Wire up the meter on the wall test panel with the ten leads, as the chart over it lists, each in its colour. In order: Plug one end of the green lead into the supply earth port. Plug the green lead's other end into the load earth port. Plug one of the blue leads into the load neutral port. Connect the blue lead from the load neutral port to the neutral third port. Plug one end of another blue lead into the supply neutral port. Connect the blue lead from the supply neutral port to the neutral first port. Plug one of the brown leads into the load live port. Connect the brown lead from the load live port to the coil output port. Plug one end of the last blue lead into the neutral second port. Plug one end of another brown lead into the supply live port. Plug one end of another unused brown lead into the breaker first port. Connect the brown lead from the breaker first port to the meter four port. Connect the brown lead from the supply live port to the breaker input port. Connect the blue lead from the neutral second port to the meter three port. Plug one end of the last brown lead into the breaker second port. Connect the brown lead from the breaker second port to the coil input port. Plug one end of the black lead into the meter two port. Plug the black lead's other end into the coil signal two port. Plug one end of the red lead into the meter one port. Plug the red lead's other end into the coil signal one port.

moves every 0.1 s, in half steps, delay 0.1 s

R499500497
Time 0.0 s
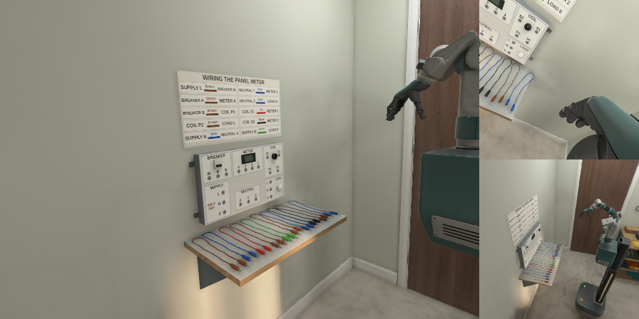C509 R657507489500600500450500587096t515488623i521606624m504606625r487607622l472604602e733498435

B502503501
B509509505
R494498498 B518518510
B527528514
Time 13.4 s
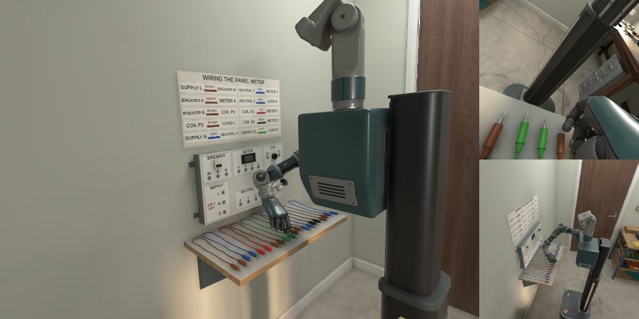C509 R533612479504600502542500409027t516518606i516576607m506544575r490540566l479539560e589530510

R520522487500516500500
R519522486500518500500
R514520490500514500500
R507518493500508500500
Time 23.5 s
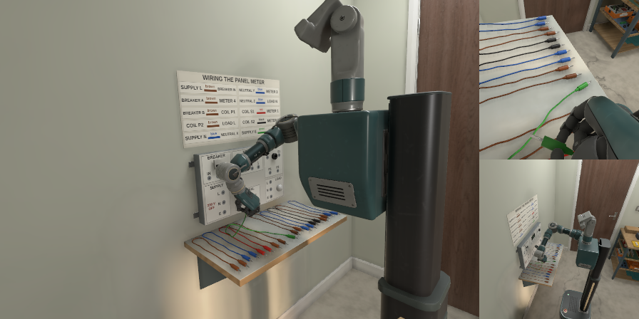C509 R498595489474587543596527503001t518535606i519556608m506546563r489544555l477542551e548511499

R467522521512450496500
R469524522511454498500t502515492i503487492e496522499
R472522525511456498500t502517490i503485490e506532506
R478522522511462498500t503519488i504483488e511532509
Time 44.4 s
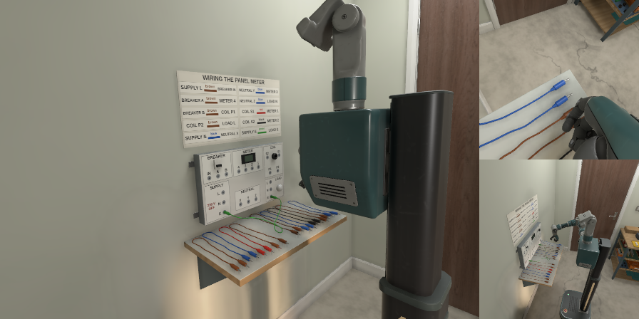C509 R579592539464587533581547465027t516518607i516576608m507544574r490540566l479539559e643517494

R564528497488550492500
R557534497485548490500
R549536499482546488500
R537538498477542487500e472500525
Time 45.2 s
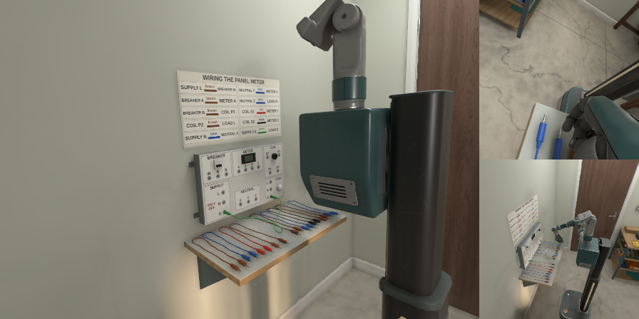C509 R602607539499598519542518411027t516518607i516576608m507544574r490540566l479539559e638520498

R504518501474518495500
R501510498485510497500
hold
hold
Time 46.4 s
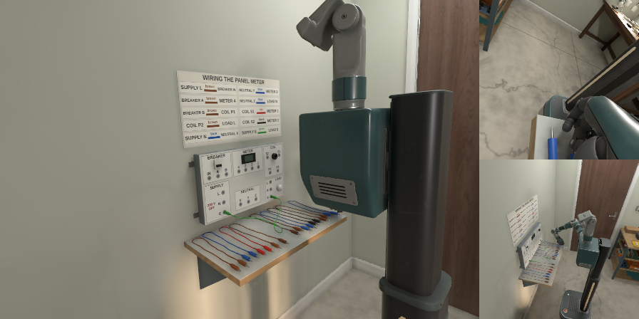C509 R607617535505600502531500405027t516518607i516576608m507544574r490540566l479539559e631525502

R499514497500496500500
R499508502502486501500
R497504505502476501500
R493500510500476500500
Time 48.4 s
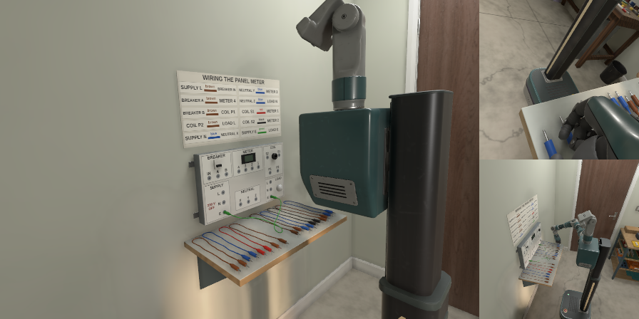C509 R604612543515599507481510402010t517529606i518563607m506543573r490540565l479539559e632524501

R501494506500552493500
R505498503497550493500
R505500503494550494500
R504500505492550495500
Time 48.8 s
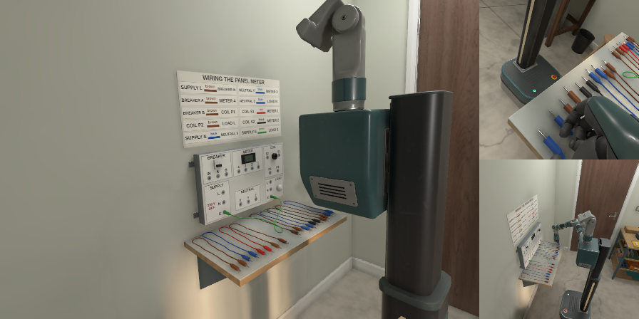C509 R605611544523597500446512417012t517528606i517566608m506543574r490540566l479539559e633524501

R504502505489550495500
R505504503487550498500
R505504503483548503500
R505504503482542505500
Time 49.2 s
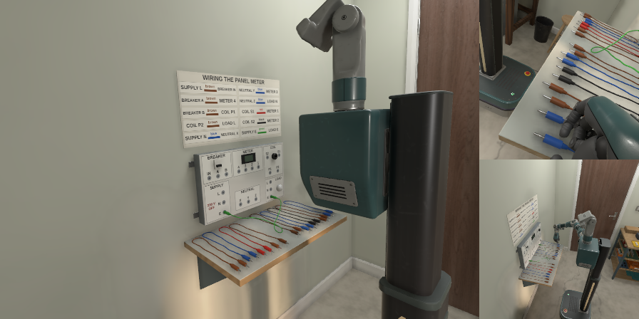C509 R606612545523596483419509442012t517528606i517567608m506543574r490540566l479539559e632527501

R504504501484534506500
R502502497489518505500
R499498497496506502500
hold
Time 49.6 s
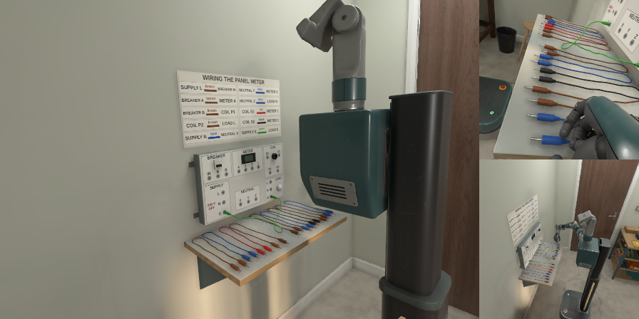C509 R607613545513593467407500463012t517528606i517567608m506543574r490540566l479539559e629531502

hold
hold
hold
R500498493
hold
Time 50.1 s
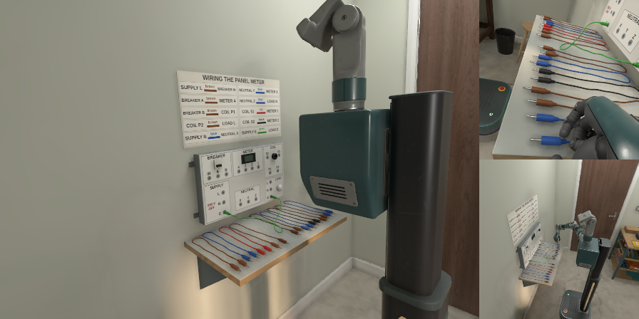C509 R606613545513593467407500464012t517528606i517567608m506543574r490540566l479539559e629532502

R501496496
hold
hold
hold
R494504491495500497500
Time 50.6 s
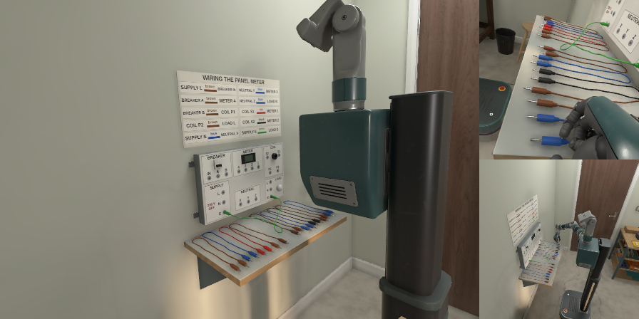C509 R607613545513593467407500464012t517528606i517567608m506543574r490540566l479539559e629531502

R487512487487500494500
R482516483483500493500
R480518482483500493500
R487518484486500496500
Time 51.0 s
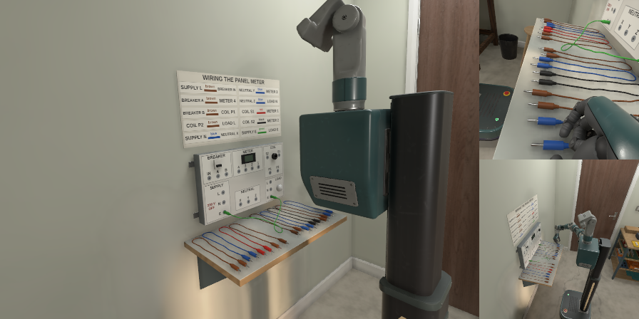C509 R605615543516590459407500464012t517528606i517567608m506543574r490540566l479539559e623535504

R490520486491498496500
R495518489495498497500e442544505
R498516492
R500512493
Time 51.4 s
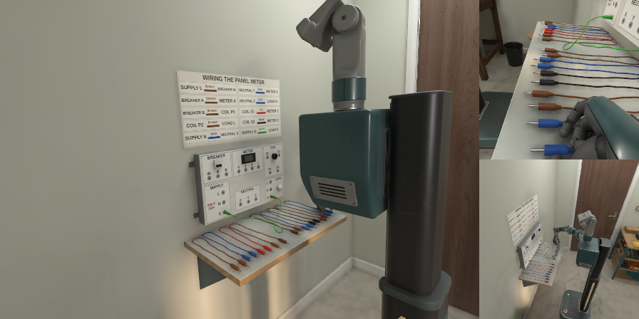C509 R602620542519586452407500463012t517528606i517567608m506543574r490540566l479539559e613543505

R499510490e449552490
Re467534492
R498504489e501506498
Re514494500
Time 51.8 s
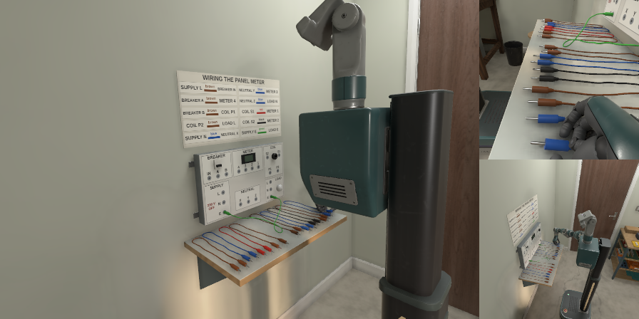C509 R602621542519586453407500463012t518528606i518566607m506543574r490540566l479539559e604550504

hold
R498504489t500499502
hold
Rt499499502l501500500
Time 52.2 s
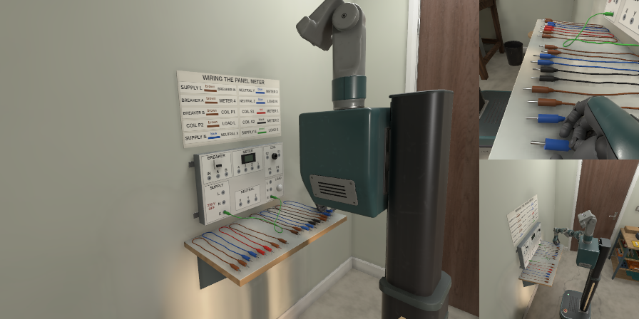C509 R602622542519586453407500463012t518528606i518566607m506543574r490540566l479539559e606549504

Ri499501501
hold
R499502490t500503501i500497501
Rt500505501i501496501
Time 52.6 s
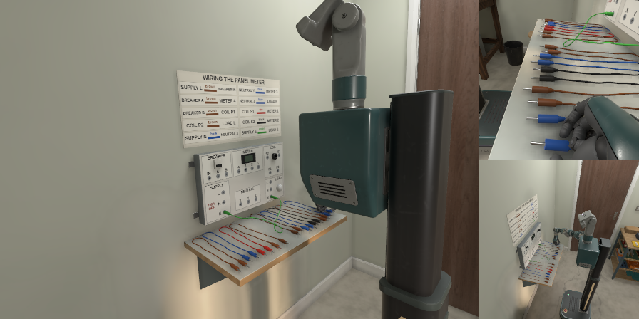C509 R602621542519586453407501463012t518528606i517566607m506543574r490540566l479539559e606549504

Ri501495500
Ri500495500
Rt499502500i500495500
Ri500495500
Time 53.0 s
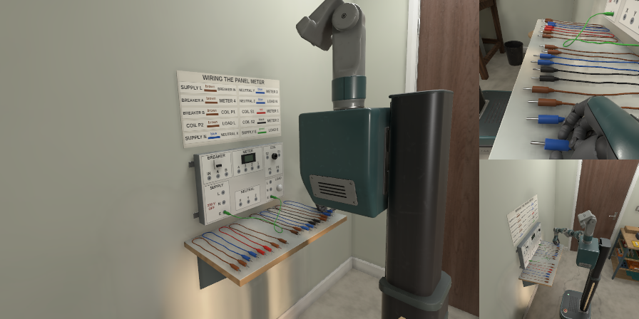C509 R602621542519586453407500463006t519532606i518561608m506543574r490540566l479539559e606549504

Rt499502500i500501500
Rt499501499i500498499
Rt500506497i501493497m500500498r500500498l500500498
Rt500509495i502489495m500500497r500500497
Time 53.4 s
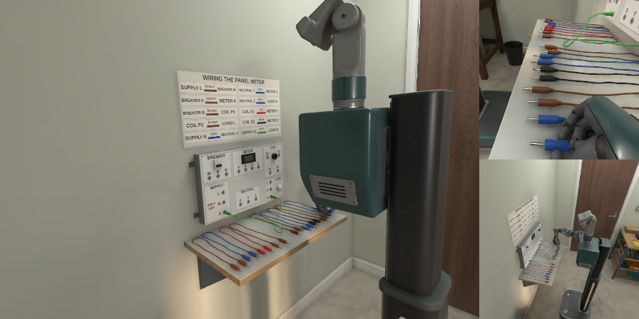C509 R602622542519586453407500463004t518533606i518560607m506543574r490540566l479539559e606549504

Rt500510495m500500497r500500497l500500497
Rt500510496i502490496m500500497r500500497
Rm500500497r500500497l501500498
Rm500500497r500500497l501501498
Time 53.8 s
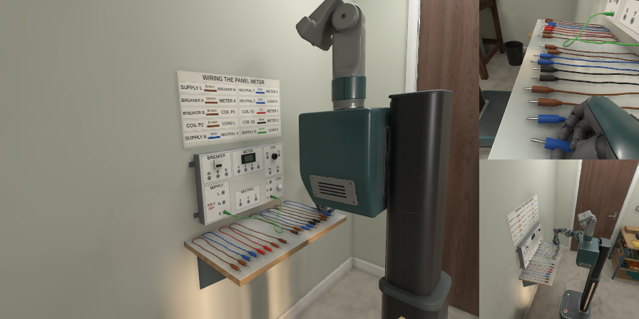C509 R602622542519586453407500463001t519534605i519557606m506543570r490540562l479539556e606549504

Ri501490495m500500497r500500497l500501498
hold
Rt500510495m500500497r500501497l500500498
R498500492t501513493i503487493
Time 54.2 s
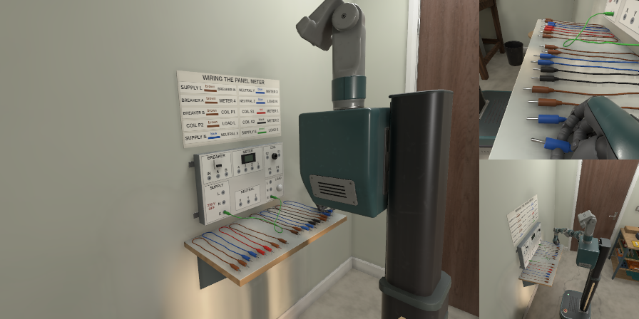C509 R602622542519586453407500463001t518535606i519557607m506543566r491540559l479540554e606549504

R500490493t502520488i504481488m500501498l500501498e524480504
R498480492t502522486i505479486r499501499e547456509
R499468490501498498500t502521488i504481488m500501499e554444505
R499462490504492498500t502519489i504483489m500501499r499501499l500501499
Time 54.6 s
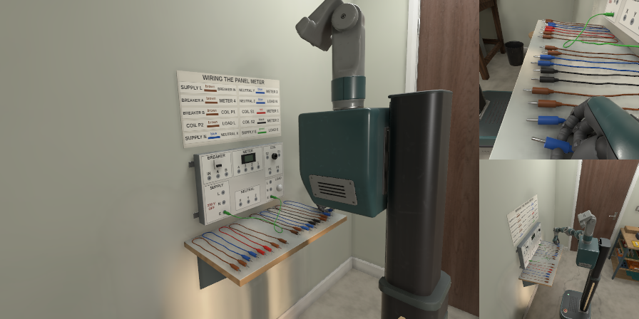C509 R602620542520586452407500463000t519535605i519556607m506544564r490541557l479541552e611544505

R499460487509482497500t501514492i503486492m500501498r500501498l500501498
R498462482515472495500t500510495i502490495
R499464476518464495500r500502499
R501464472518456495500
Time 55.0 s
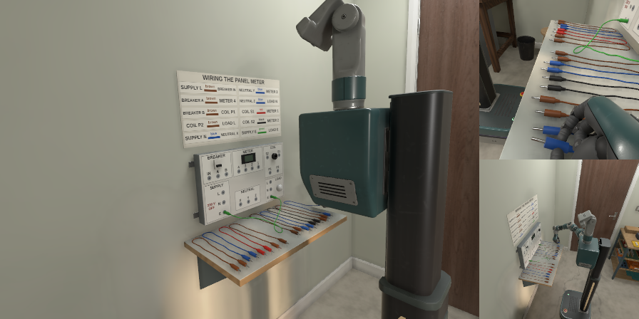C509 R603613540527588461413506451001t519535606i519557608m506545562r490542555l478542550e623530505

R500464471515450495500
R496466469514448497500
R494468470513448499500
R492468473510448499500
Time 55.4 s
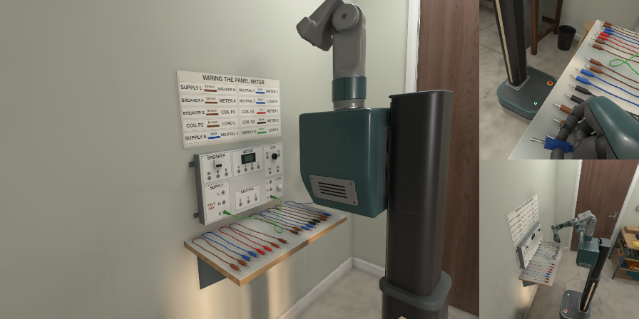C509 R603606536540590485436515425002t518535606i519557608m506545562r490544555l478542550e632522501

R486468474506448502500
R482470476503446502500
R479472477502446501500
R478474478502446501500
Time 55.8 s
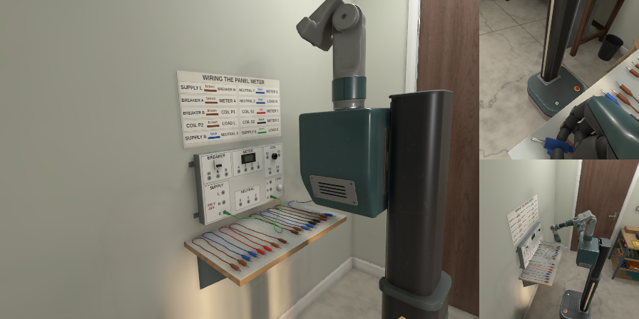C509 R601599532541591506470520407002t518535606i519557608m506545562r490544555l478542550e636518499

R477476480500446500500e490488508
R474478481498446499500
R470480483497446498500
R469484485495448497500
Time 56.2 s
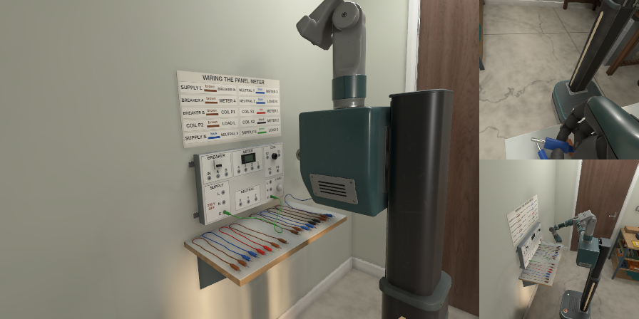C509 R596594528534591522510520402002t518535606i519557608m506545562r490544555l478542550e635516500

R468484486496448495500
R466486487494446494500
R463488490496446492500e460488517
R461492494497448491500
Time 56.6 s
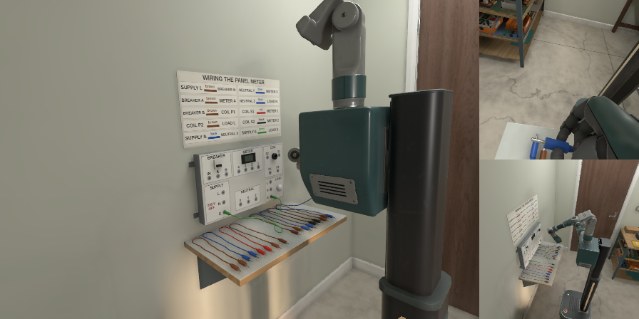C509 R588591526527591531549515414002t518535606i519557608m506545562r490544555l478542550e629515503

R461492498497448491500
R458496501498448489500
R455498506499448487500
R453500510499448487500
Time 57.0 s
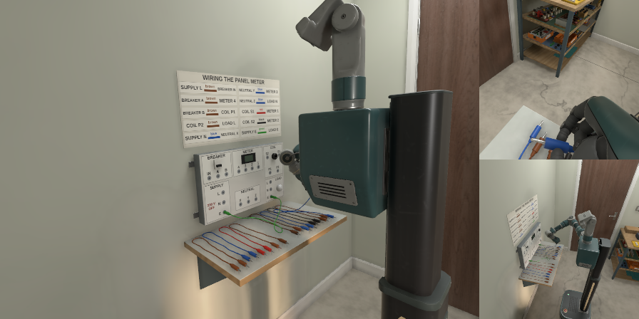C509 R579589527520591538579508439002t518535606i519557608m506545562r490544555l478542550e619513507

R452502514502448487500
R450504517503448485500e442492512
R450504522504450486500
R446504527506450487500
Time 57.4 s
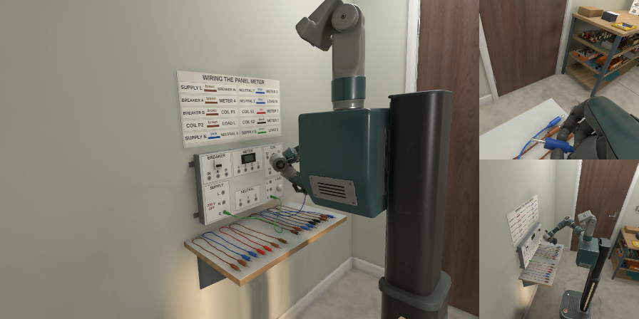C509 R569590531513589544597498475002t518535606i519557608m506545562r490544555l478542550e607512510

R447508532506450487500
R449510534506450487500t501512494i502488493m500500501r500500501l500500501
R453510536509452489500t502514493i503486491
R454510537511456491500t502517491i503484489
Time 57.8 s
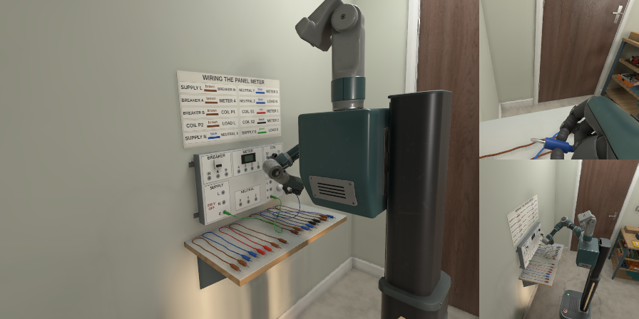C509 R557592538504586551599488512002t518535606i520557608m506545562r490544555l478542550e597511511

R459510533511460491500t502519489i503482487
R466508530510464492500t502521487i505481486
R474506526508470496500t502523485i505479484
R478506522506474494500
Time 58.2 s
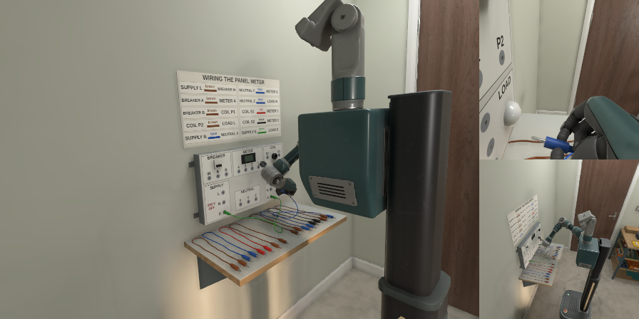C509 R547594547494582556589479540001t519535606i519556607m506545563r490544556l478542551e591512511

R485504516505480496500t502520487i505480486e504512501
R489504509506486499500t502516491i504484490m500500499r500500499l500500499e509516501
R496500502503492499500t501512494i503488493m500500498r500501498e512510500
R498498499t500510495i502489494m500500499r500500499
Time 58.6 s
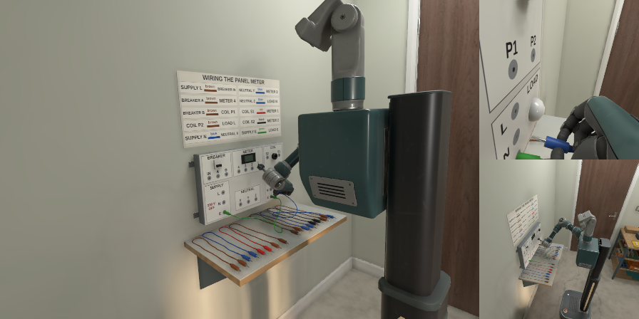C509 R543595551487580558581475553001t519535606i519557607m506545562r490543556l478542551e592513512

Rl501500500
R499498497502500501500m500500501l501500501
hold
hold
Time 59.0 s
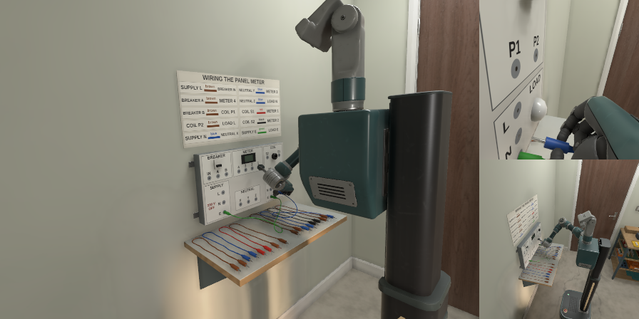C509 R543595551487580558580475554002t518535606i519557608m506545561r490543555l478542550e592514512

hold
hold
R501498498
hold
R500498500
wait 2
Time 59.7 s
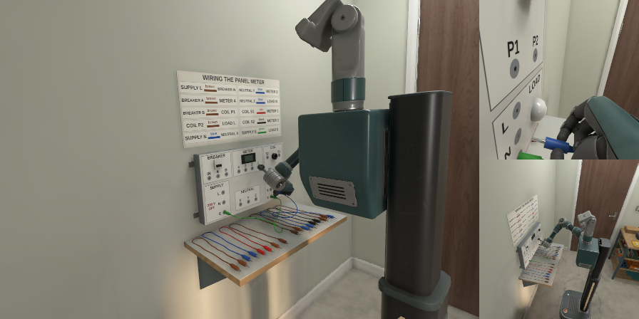C509 R543595551487580558580475554002t518535606i519557608m506545562r490543555l478542550e593514511

hold
R496498499500498500500
R492496504498494499500
R491494506498492499500
R493494507498492499500
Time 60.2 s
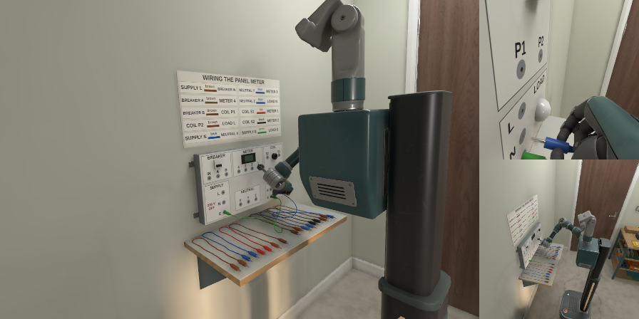C509 R542595552485581557579475556002t518535606i519557608m506545562r490543555l478542550e593513511

hold
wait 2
R499498497
R498500499
R494500501
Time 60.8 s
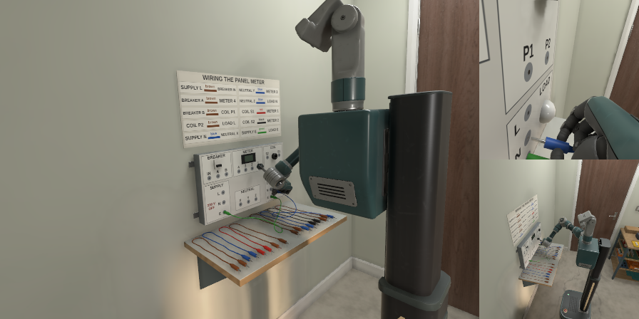C509 R541595553484581556577475558002t518535606i519557608m506545562r490543555l478542550e593513511

R493498503
R492494502
R493492500
R491490499503500502500
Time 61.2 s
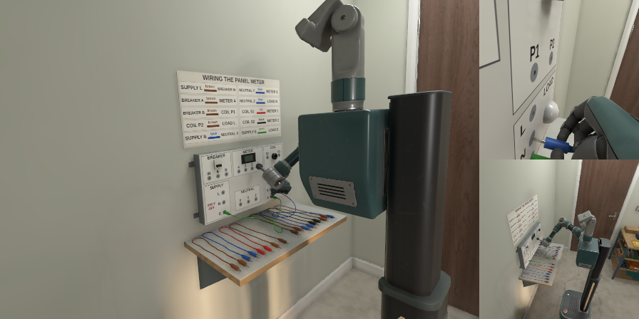C509 R540595554484581556577475558002t518535606i519557608m506545562r490543555l478542550e592513511

R490490501507496504500
R488494504512494508500t501512494i502488492r500500501
R485496509514492512500t502514493i503486491
R483498511509494508500t503516491i502484489
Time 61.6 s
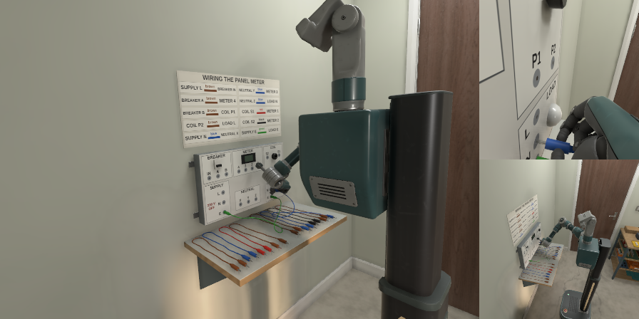C509 R538593555481578559577475559001t517535606i520557608m506545562r490543555l478542551e592513511

R480496508t504519489i500482488
R479496510t505521488i503480487
R483498511t506523486i505478485
R483496511
